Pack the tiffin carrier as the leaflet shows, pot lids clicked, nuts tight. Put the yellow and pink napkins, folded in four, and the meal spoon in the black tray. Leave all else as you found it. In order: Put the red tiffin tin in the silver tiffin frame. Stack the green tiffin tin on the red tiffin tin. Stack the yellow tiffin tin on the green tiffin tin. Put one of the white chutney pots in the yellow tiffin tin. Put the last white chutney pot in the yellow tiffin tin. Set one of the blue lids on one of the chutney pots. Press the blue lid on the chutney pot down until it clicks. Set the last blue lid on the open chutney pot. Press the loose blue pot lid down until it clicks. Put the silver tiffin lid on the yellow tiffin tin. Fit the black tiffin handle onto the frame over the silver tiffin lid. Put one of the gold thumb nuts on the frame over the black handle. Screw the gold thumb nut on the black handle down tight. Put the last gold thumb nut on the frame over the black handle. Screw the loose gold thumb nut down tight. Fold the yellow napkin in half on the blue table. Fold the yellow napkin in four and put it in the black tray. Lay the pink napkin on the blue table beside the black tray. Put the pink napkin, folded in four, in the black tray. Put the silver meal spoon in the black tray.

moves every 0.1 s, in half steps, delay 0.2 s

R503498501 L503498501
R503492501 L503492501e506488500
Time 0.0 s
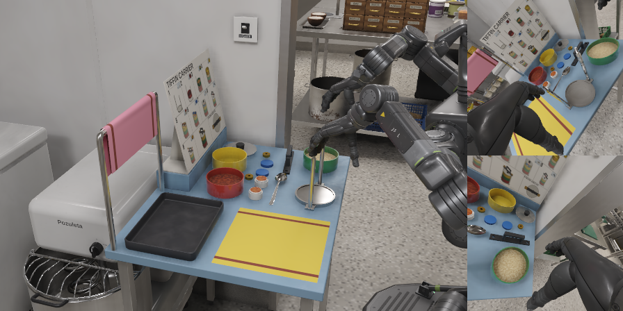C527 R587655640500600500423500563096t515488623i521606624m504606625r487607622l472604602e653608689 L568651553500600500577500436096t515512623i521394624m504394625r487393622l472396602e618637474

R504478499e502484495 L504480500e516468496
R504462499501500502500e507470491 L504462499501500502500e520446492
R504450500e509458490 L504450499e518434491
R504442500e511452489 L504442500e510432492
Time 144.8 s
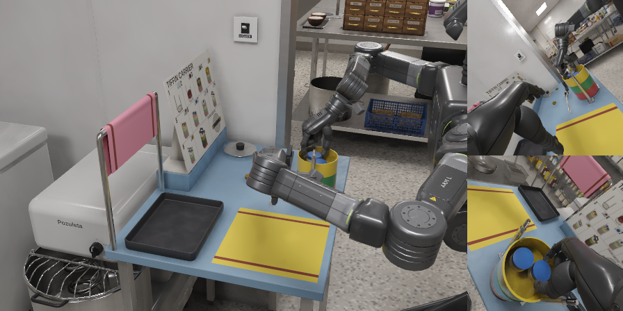C527 R560667590500600500402500480025t515519625i515574625m506545563r490542556l478542551e613616670 L525651520506586550490550414096t515512623i521394624m504394625r487393622l472396602e579628432

R503498501t500498500i500502500
Rt500498500i500502500
Rt500497500i500502500
Rm500499502r500499502l500499501
Rt500499500m500499506r500499504l501498503
Ri500501500l501498506
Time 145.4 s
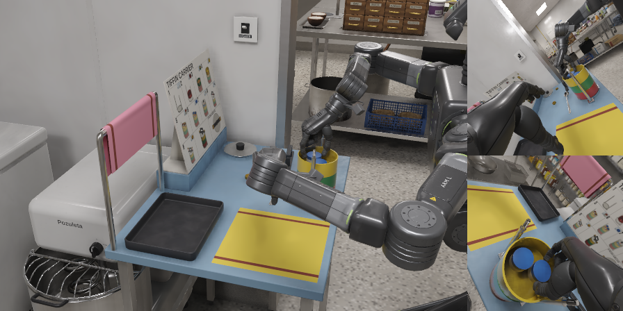C527 R560667590500600500402500480031t515515625i515577625m506545563r490542556l478542551e613616670 L525651520506586550490550414096t515512623i521394624m504394625r487393622l472396602e579628432

R503498501m500500506r500499506l500499504
Rm500500506
Rr500500504l500500502
Rr500500502
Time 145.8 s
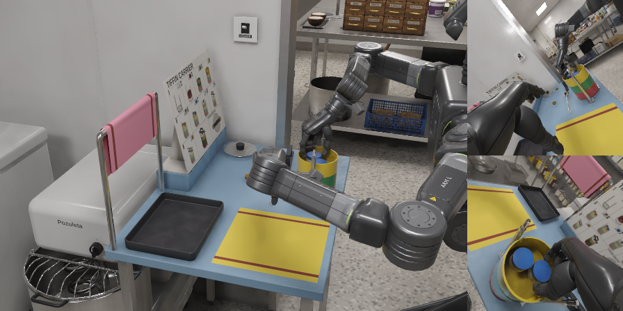C527 R560667590500600500402500480031t515515625i515578625m506544571r490540563l478540556e613616670 L525651520506586550490550414096t515512623i521394624m504394625r487393622l472396602e579628432

Rm500500501r500500502
R503490501l500500502e500488500
R503482501
R503474501
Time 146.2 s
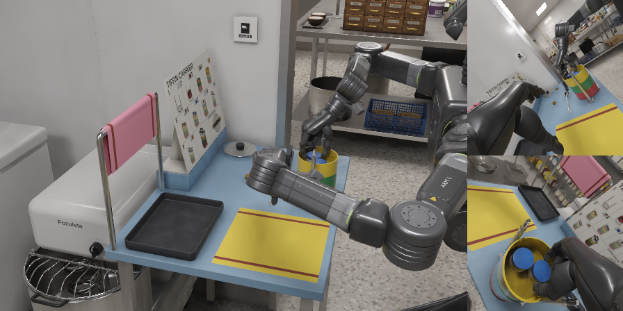C527 R560667590500600500402500480031t515515625i515578625m506544574r490540566l478540558e613615670 L525651520506586550490550414096t515512623i521394624m504394625r487393622l472396602e579628432

R503468501l501499501
R501452502
R501438502
R501426502
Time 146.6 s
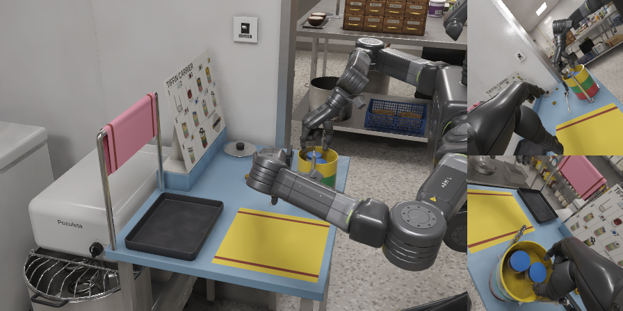C527 R560660590500600500402500480031t515515625i515578625m506544574r490540566l479539560e613611670 L525651520506586550490550414096t515512623i521394624m504394625r487393622l472396602e579628432

R500422504
R494432513500504500500
R486448525500508500500
R471470540499518498500
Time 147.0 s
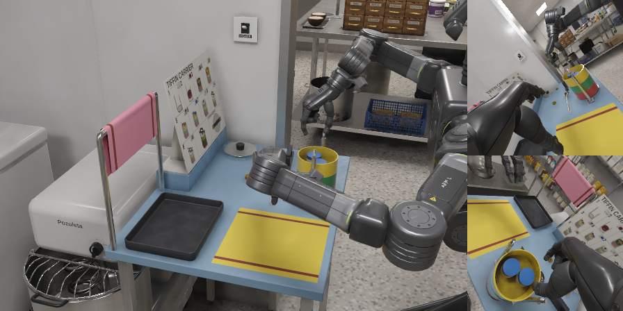C527 R559645591500600500402500481031t515515625i515578625m506544574r490540566l479539560e614603669 L525651520506586550490550414096t515512623i521394624m504394625r487393622l472396602e579628432

R461488552500528500500
R454504562500532500500e506500504
R451512565500532500500e507502506
R450514568500532500500
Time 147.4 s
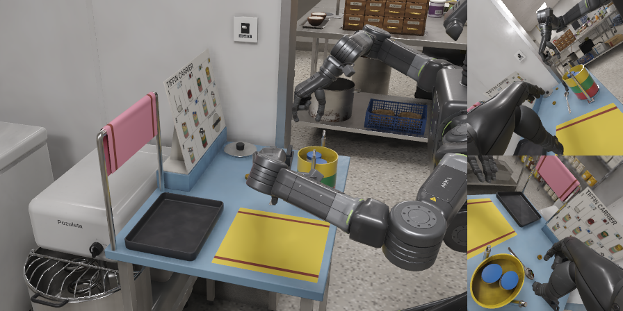C527 R551642601500600500400500498031t515515625i515578625m506544574r490540566l479539560e616602670 L525651520506586550490550414096t515512623i521394624m504394625r487393622l472396602e579628432

R450514568501532502500
R449512566501532502500
R449514566500532500500
R449514566500532500500
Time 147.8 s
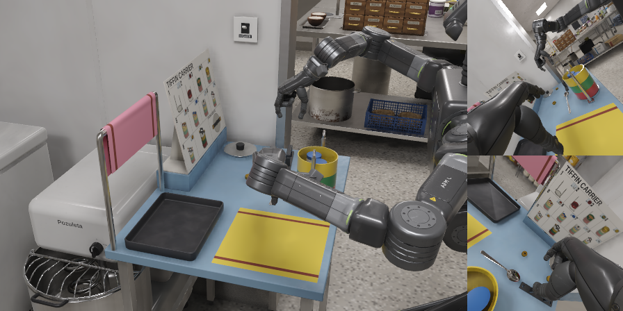C527 R540645615500600500402500521031t515515625i515578625m506544574r490540566l479539560e615604670 L525651521506586550490550414096t515512623i521394624m504394625r487393622l472396602e579628432

R449512566501532502500
R455512559503530501500
R463510552503526501500
R473506539501518502500
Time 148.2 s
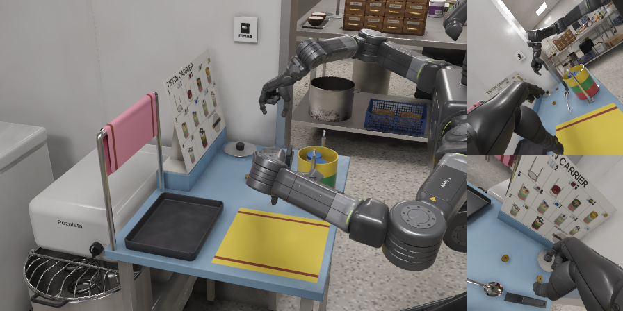C527 R528648628501600500410501543031t515515625i515578625m506544574r490540566l479539560e612606668 L525651521506587550490550414096t515512623i521394624m504394625r487393622l472396602e579628432

R481502527501512502500
R491500514
R500500504500502500500
hold
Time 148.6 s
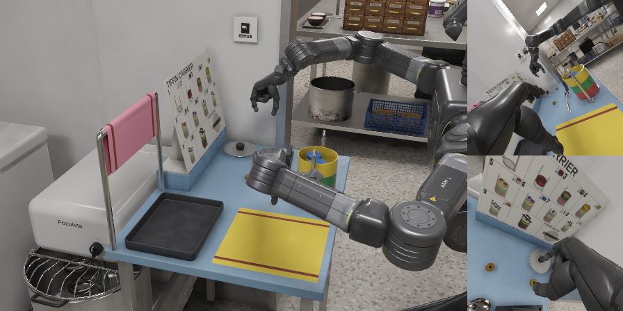C527 R524649634500600500414500552031t515515625i515578625m506544574r490540566l479539560e610606667 L525651521506586550490550414096t515512623i521394624m504394625r487393622l472396602e579628432

R503498501
hold
Ri500502501m500500501
Rt500494501i501509502m499501512
Rt500484501i505516501m498513534
Rt500477499i506523498m499544547
Rt500480497i506519497m501558537
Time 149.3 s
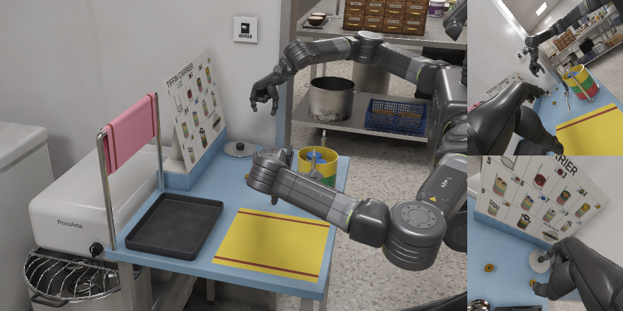C527 R523649634500600500414500552037t515511625i516584627m506543581r490540566l479539560e610606667 L525651520506586550490550414096t515512623i521394624m504394625r487393622l472396602e579628432

Ri505511498m502542517
Rm502525502
hold
hold
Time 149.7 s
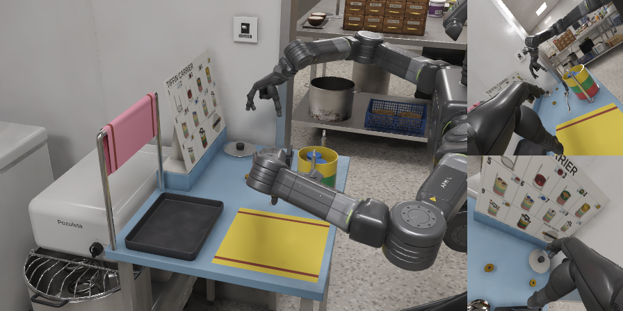C527 R523649634500600500414500552096t515489623i523606624m506598626r490540566l479539560e610606667 L525651521506586550490550414096t515512623i521394624m504394625r487393622l472396602e579628432

hold
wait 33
R499502507t500501501i500499501m500499500
R495508515t500503502i500497501m500497500
R490514523
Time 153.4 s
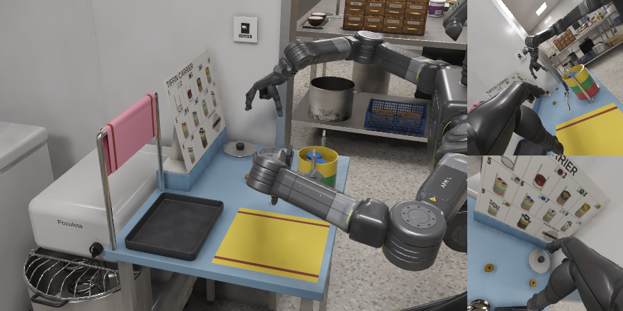C527 R523649634500600500414500552096t515488623i524606624m507606625r490540566l479539560e610606667 L525651520506586550490550414096t515512623i521394624m504394625r487393622l472396602e579628432

R486518529t500505501i500498500
R484518530t500503501i500501500
R484520530t500506502i500499500m500497500r500500499l500500498
R484520530t500504500i500500499m500495500r500500501l500500499
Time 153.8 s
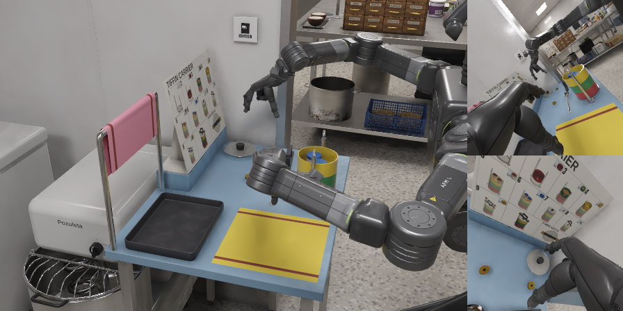C527 R520653639500600500414500552094t515492624i524600626m507603625r490540566l479539560e610609667 L525651521506586550490550414096t515512623i521394624m504394625r487393622l472396602e579628432

R487518531i500497499
R487516531i500497498m500495500r500500501l500500501
R484518530t500503499i500496498m500495500
R484520530t500504500i500499499m500495500
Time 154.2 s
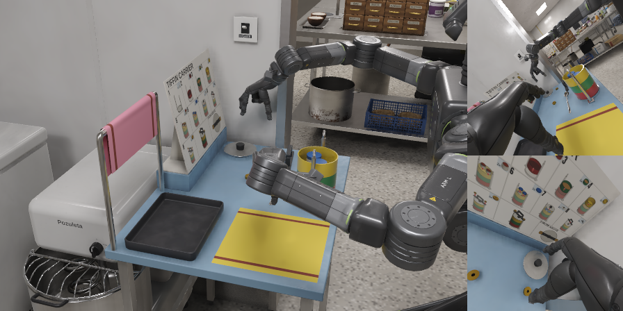C527 R517657645501600500414500552085t515497625i524596627m507598625r490540566l479539559e610611667 L525651521506586550490550414096t515512623i521394624m504394625r487393622l472396602e579628432

R484518530t500505500i500495500m500495500
R484518530t500505500i500496500m500495500
R484520530i500498500m500499500r500500499
R486520529t500509501i500496501m500496500r500500497l500501498
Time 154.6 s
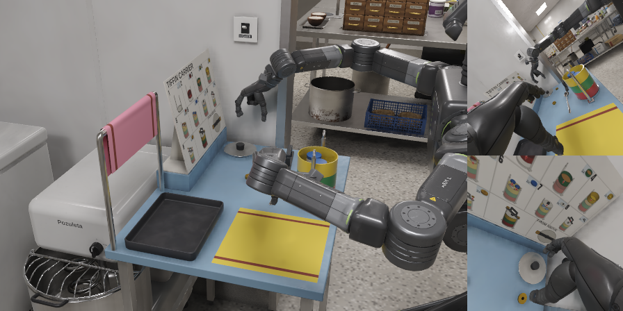C527 R513662651500600500414500552075t515501624i523591625m506592625r490540567l479539560e609613666 L525651521506586550490550414096t515512623i521394624m504394625r487393622l472396602e579628432

R486518529t500504500i500495500m500495500r500500499l501500500
R486518529t500504500r500500501
R487520527t500502500i500497500m500495500l500500501
R487520522t500503500i500496500m500495500
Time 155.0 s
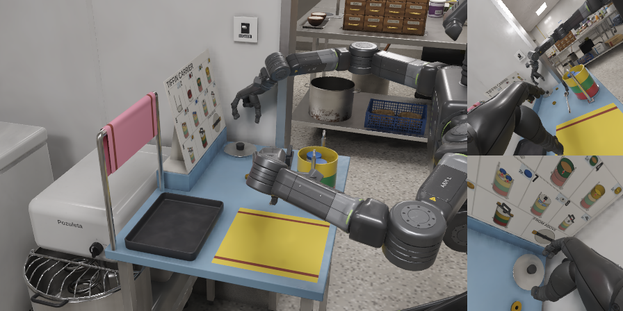C527 R509666657501600500414500552063t515508625i523586626m506587625r490540565l479539559e607616665 L525651521506586550490550414096t515512623i521394624m504394625r487393622l472396602e579628432

R489522522t500501500i500499500m500499500
R491526521t500506500i500497500m500498500r500500498l500500499
R491534521t500503500i500497500m500497500r499500500l501500500
R492546518i500498500m500498500
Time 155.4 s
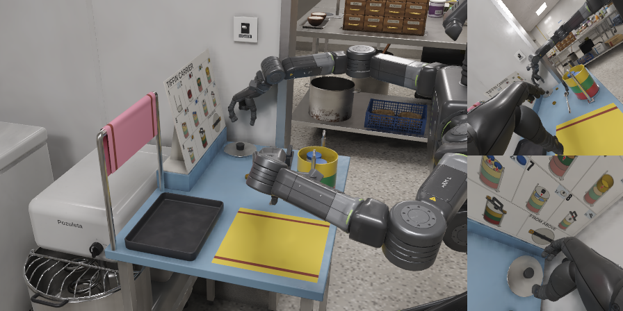C527 R506671662501600500414500552057t515511625i523582625m506583625r490540566l479539559e605619664 L525651521506586550490550414096t515512623i521394624m504394625r487393622l472396602e579628432

R494558513t500506499i500496499m500495499r500501498l500500498
R499562507t500501500i500499500m500499500r501500500l500499500
R501562504t500506500i500497500m500497500r500500499l500500499
R503552501t500498500i500501500m500501500r500500502l500500501
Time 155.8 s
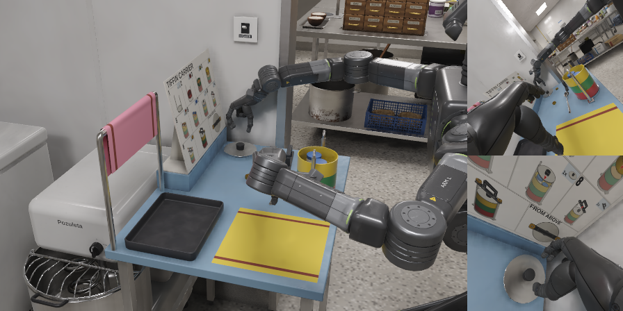C527 R504682665501600500414501552047t515516624i523579625m506579625r490540565l479539558e604624662 L525651521506587550490550414096t515512623i521394624m504394625r487393622l472396602e579628432

R503540501r500500501l500500501
R502530499t500496500r500500501
R502524499t500498500
R503518501
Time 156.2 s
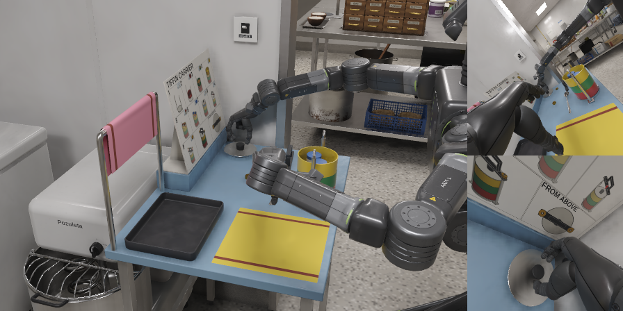C527 R504693666500600500414500552048t515516624i523579625m506579625r490540566l478539559e603629660 L525651521506586550490550414096t515512623i521394624m504394625r487393622l472396602e579628432

R503510501
hold
hold
hold
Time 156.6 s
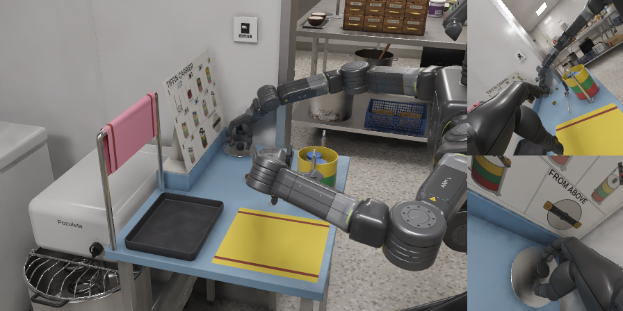C527 R504696666500600500415500552050t515514624i523579625m506579625r490540566l478539560e603630660 L525651521506586550490550414096t515512623i521394624m504394625r487393622l472396602e579628432

Rt500505500i500495500m500496500
hold
Rt500505500m500496500
Rt500504500i500496500m500496500
Rt500504500i500496500m500496500
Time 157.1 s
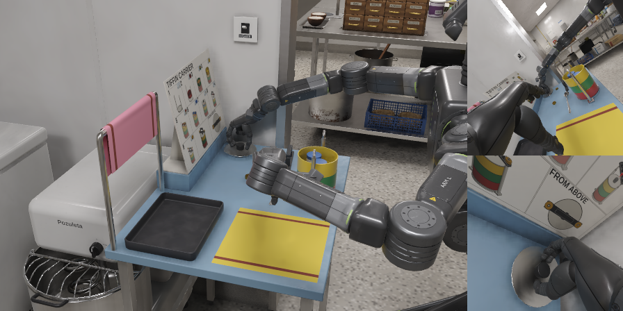C527 R504696665500600500414500552041t515519624i523575625m506576625r490540566l478539560e603630660 L525651521506586550490550414096t515512623i521394624m504394625r487393622l472396602e579628432

Rt500504500i500496500m500496500
Rt500504500i500496500m500496500
Rt500504500i500496500m500496500
Rt500504500i500496500m500496500
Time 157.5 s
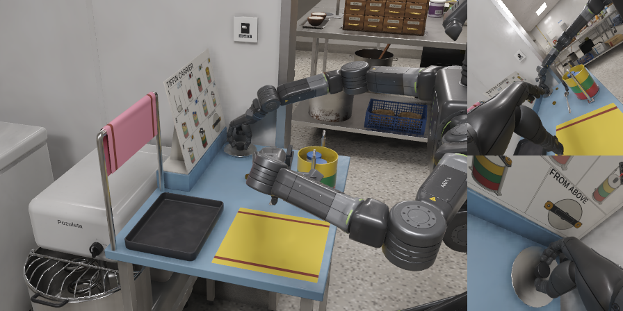C527 R504696665500600500414500552032t515523624i523570625m506571625r490540566l478539560e603630660 L525651521506586550490550414096t515512623i521394624m504394625r487393622l472396602e579628432

Rt500499500i500496500m500496500
Rt500499500i500496500m500496500
Ri500501500m500496500
Rm500495500
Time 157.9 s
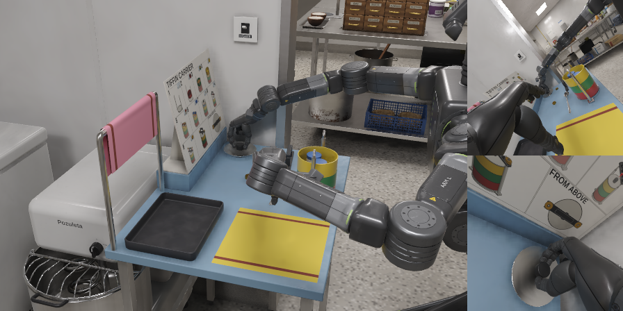C527 R504696665500600500414500552027t515524625i523566625m506566625r490540566l478539560e603630660 L525651521506586550490550414096t515512623i521394624m504394625r487393622l472396602e579628432

Rt500504499i500499500m500499500
Rt501510498i500495499m500498499r500500498l501501498
Rr500500497
Rm500497498l501500497
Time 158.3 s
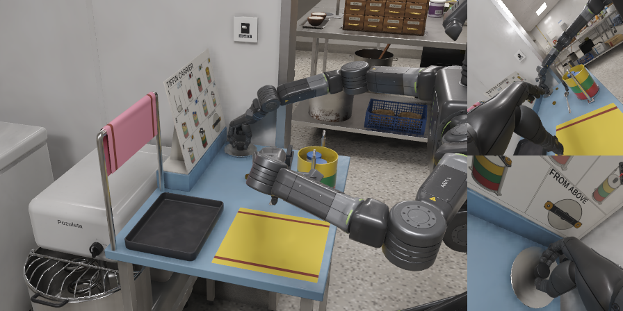C527 R504696665500600500414500552025t515525624i524565625m506565626r490540566l479539559e603630660 L525651521506586550490550414096t515512623i521394624m504394625r487393622l472396602e579628432

Rt500510498i499495499m500495498r500500497l501500497
R503498501t500511498r500500497
Rr500500497l500500498
Rt501512497i499494498m499494498r500500497l500500498
Rl500500498
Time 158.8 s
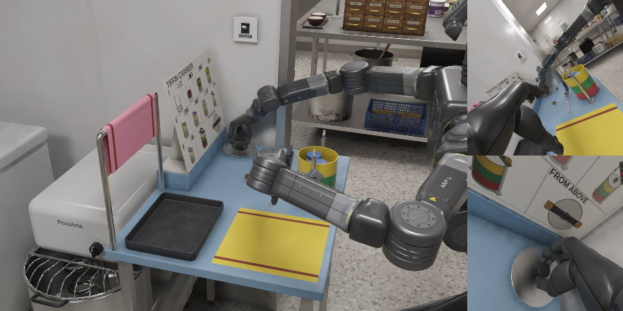C527 R504696665500600500414500552024t515526624i524565625m507565625r490540561l479539555e603630660 L525651521506586550490550414096t515512623i521394624m504394625r487393622l472396602e579628432

R503492501r500501497l500501498
R503484501
R500476500
R502468499r499501499l500501499
R505454491
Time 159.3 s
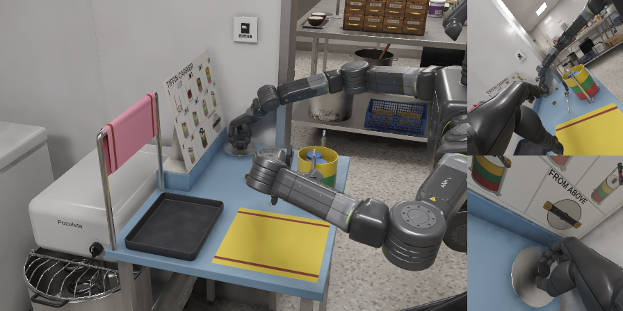C527 R504695665500600500414500552023t515526624i523565625m506564625r490541558l479540552e603629660 L525651521506586550490550414096t515512623i521394624m504394625r487393622l472396602e579628432

R509442484t501513497i499493499m500493498r500501499l500501499
R512436476t501515496i499492498m500493497r500501499
R513438469t501517496i499491498m500492497
R515442457500498500500r500501499
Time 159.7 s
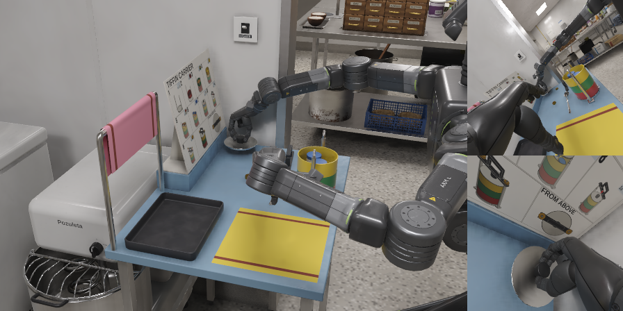C527 R505685663500600500414500552023t515526624i523565625m506564625r490542557l478541551e604624663 L525651521506586550490550414096t515512623i521394624m504394625r487393622l472396602e579628432

R517448446500496500500r500501499
R521456434500494500500
R524462421500492500500
R525466417499492498500
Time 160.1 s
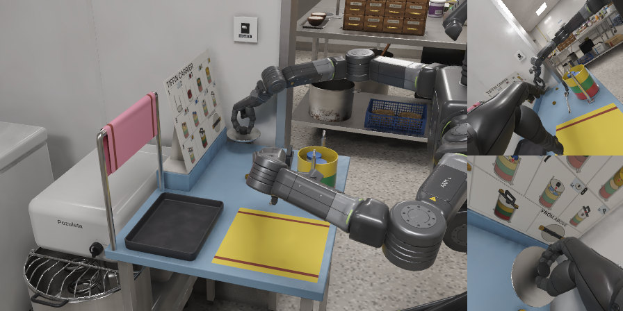C527 R508674653500600501414500550023t515526624i524564625m506564625r490543556l478542551e606619664 L525651521506586550490550414096t515512623i521394624m504394625r487393622l472396602e579628432

R525466417499492498500
R525466417500492500500
R525466417498492501500e488476487
R525464417498492501500
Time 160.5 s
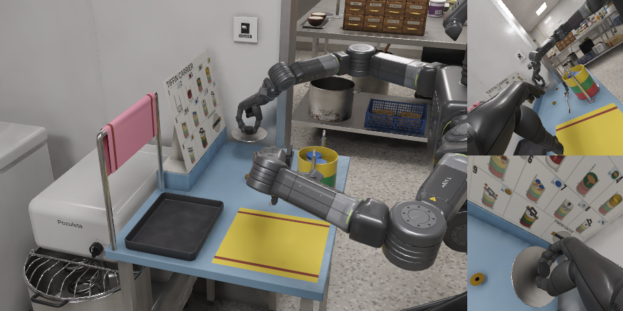C527 R513667636500600501411500545023t515526624i524564625m506564625r490543556l478542551e605615663 L525651520506586550490550414096t515512623i521394624m504394625r487393622l472396602e579628432

R525464417499492498500
R527466416499490498500
R527466416500490500500
R527468422500492500500
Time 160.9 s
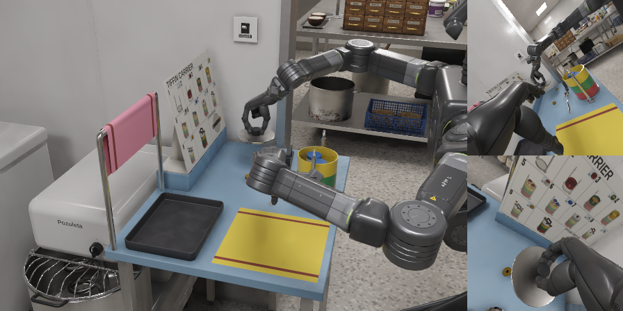C527 R518660618500600500408500540023t515526624i524564625m506564625r490543556l478542551e601610659 L525651520506586550490550414096t515512623i521394624m504394625r487393622l472396602e579628432

R531470427500492500500
R545474435
R559480442499496498500
R565490457
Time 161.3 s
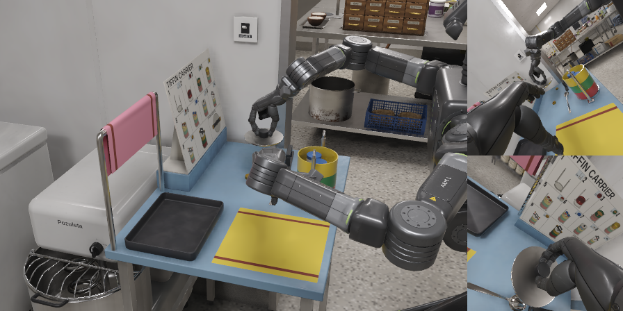C527 R524654601500600501406500534023t515526624i524564625m506564625r490543556l478542551e598606655 L525651520506586550490550414096t515512623i521394624m504394625r487393622l472396602e579628432

R563494470
R553496483
R539496489
R520498496
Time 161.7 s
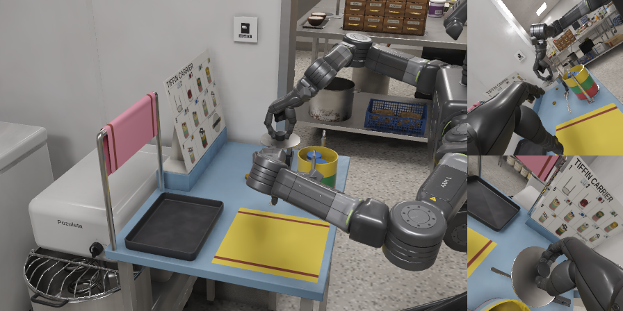C527 R537653593500600500406500533023t515526624i524564625m506564625r490543556l478542551e598605655 L525651520506586550490550414096t515512623i521394624m504394625r487393622l472396602e579628432

R508498499
hold
hold
hold
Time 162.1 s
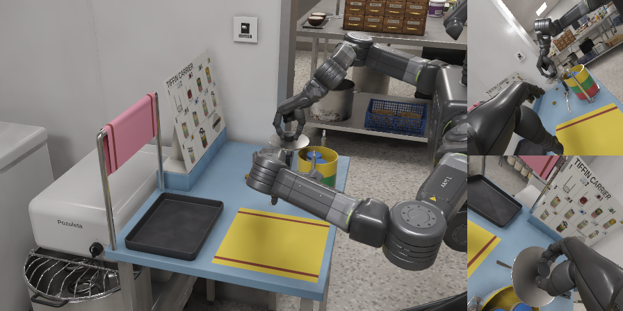C527 R540653592501600500406501533023t515526624i524564625m506564625r490543556l478542551e599605655 L525651520506586550490550414096t515512623i521394624m504394625r487393622l472396602e579628432

R512498497498500501500
R522498496
R534498493496500501500
R541498490
R547498488496500501500
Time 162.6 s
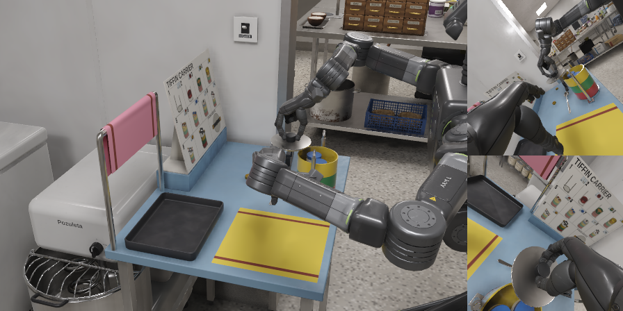C527 R543653591500600499406501533023t515526624i524564625m506564625r490543556l478542551e599605656 L525651520506586550490550414096t515512623i521394624m504394625r487393622l472396602e579628432

R544498487
R540498488496500501500
R539500489
R533500491
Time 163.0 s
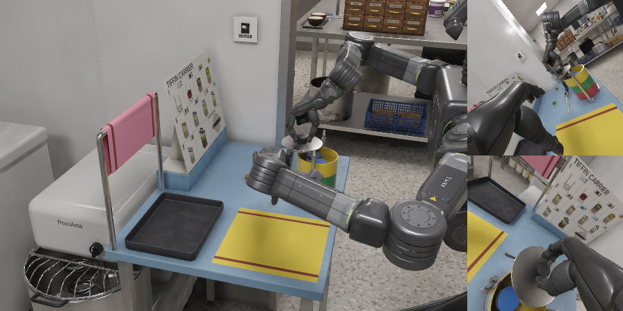C527 R552653588499600497406500533023t515526624i524564625m506564625r490543556l478542551e600605657 L525651520506586550490550414096t515512623i521394624m504394625r487393622l472396602e579628432

R529500493
R525500492
R525500492
R519504494499500498500
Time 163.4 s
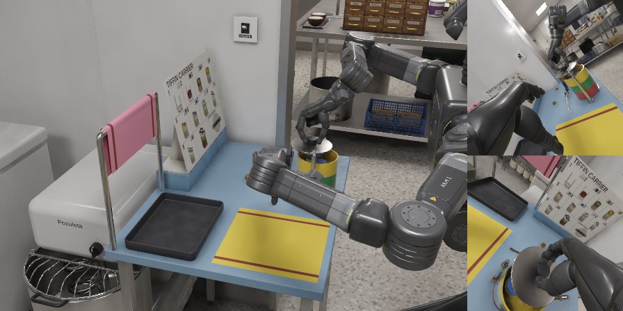C527 R558654586499600496406500533023t515526624i524564625m506564625r490543556l478542551e600605657 L525651520506586550490550414096t515512623i521394624m504394625r487393622l472396602e579628432

R516506498
R511508500
R504508500
R503508501
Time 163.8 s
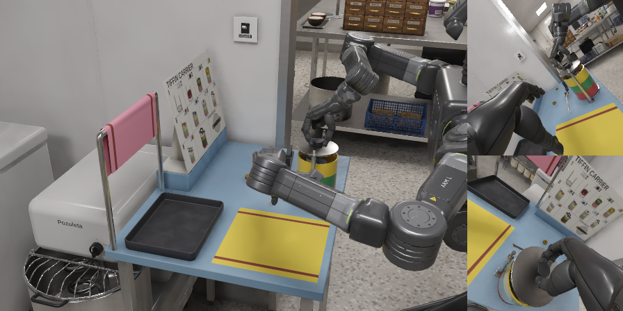C527 R562655584500600496406501533023t515526624i524564625m506564625r490543556l478542551e600605657 L525651520506586550490550414096t515512623i521394624m504394625r487393622l472396602e579628432

R503504501
hold
hold
R503500501
